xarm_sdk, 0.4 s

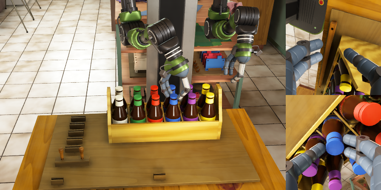R 536 23 949, -2 -2 -100, -54 -84 3, 27, tips 0 -21 145, 12 23 146, -12 24 146. L 382 245 957, -13 -23 -97, 95 26 -18, 32, tips 0 25 145, 12 -24 147, -12 -24 147. Base. Camera 1645 1 1599, -86 -7 -51, -8 100 0
right.set_servo_cartesian([535.6, 23.5, 949.3, 178.4, 0.6, -32.4])
right.set_gripper_position(183)
right.move_thumb(0.0, -20.8, 144.5)
right.move_index(11.5, 23.1, 146.2)
right.move_middle(-11.5, 23.9, 146.4)
left.set_servo_cartesian([381.8, 245.0, 956.8, -169.2, 10.4, 107.2])
left.set_gripper_position(215)
left.move_thumb(0.0, 24.7, 145.1)
left.move_index(11.5, -24.3, 146.7)
left.move_middle(-11.5, -24.3, 146.6)
base.move(0.0, 0.0, 0.0)

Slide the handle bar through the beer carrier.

right.set_servo_cartesian([510.3, -36.8, 998.3, 178.7, 2.6, -45.3])
right.set_gripper_position(209)
right.move_thumb(0.0, -24.5, 145.5)
right.move_index(11.5, 23.8, 146.1)
right.move_middle(-11.5, 23.8, 146.4)
left.set_servo_cartesian([357.0, 207.8, 877.7, -177.4, 4.5, 98.9])
left.set_gripper_position(208)
left.move_thumb(0.0, 24.7, 146.1)
left.move_index(11.5, -23.3, 146.7)
left.move_middle(-11.5, -23.3, 146.6)
base.move(0.0, -0.1, 0.0)
